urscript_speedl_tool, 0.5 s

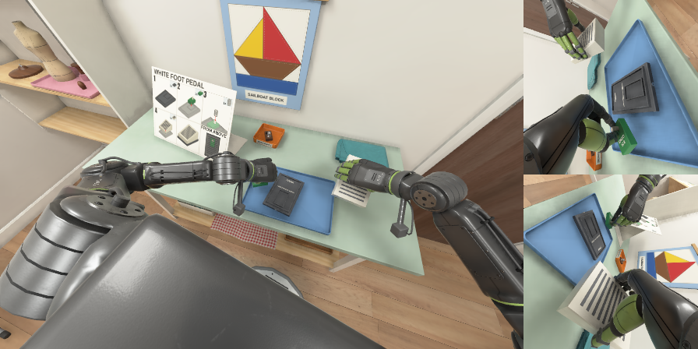R 302 467 313, 28 81 52, -89 1 46, 96, tips 15 -10 123, 21 104 125, 4 99 126, -13 99 123, -27 92 108. L 5 516 357, -8 86 50, -99 -1 -13, 0, tips 15 -37 124, 16 -58 126, 7 -45 63, -10 -43 57, -22 -41 52. Base. Head 28 54. Camera 590, 0 81 59, 100 0 0

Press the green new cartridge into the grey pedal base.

speedl(in_tool([0.000, 0.000, 0.000, 0.00, 0.00, 0.00]), a=5) # right
rq_move(37) # right
set_thumb([0.000, 0.000, 0.000]) # right
set_index([0.000, 0.000, 0.000]) # right
set_middle([0.000, 0.000, 0.000]) # right
set_ring([0.000, 0.000, 0.000]) # right
set_little([0.000, 0.000, 0.000]) # right
speedl(in_tool([0.022, -0.020, -0.013, 0.36, 0.00, 0.62]), a=5) # left
rq_move(255) # left
set_thumb([0.000, 0.004, 0.002]) # left
set_index([-0.002, -0.004, 0.001]) # left
set_middle([0.000, 0.000, 0.000]) # left
set_ring([0.001, -0.002, -0.002]) # left
set_little([-0.001, -0.003, -0.003]) # left
set_base([0.000, 0.000, 0.000])
set_head([0.00, 0.00])
